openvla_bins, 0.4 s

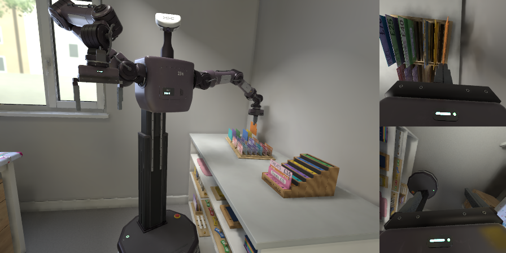R -287 -65 596, -5 98 19, -81 8 -58, 110. L 542 -23 1550, -5 98 20, 100 5 -1, 0. Base. Camera 1198, 4 -98 -19

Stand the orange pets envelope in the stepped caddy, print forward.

128 128 128 128 128 128 255 126 98 104 129 116 125 0 128 128 128
